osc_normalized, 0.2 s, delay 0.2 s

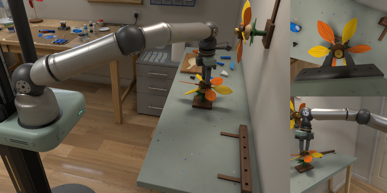R 642 384 135, 8 5 -100, 37 -93 -2, 36. Camera 638 -639 658, -23 82 -53, 97 26 -1

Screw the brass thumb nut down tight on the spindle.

[0.000, 0.000, 0.000, 0.000, 0.000, -0.008, 1.00]
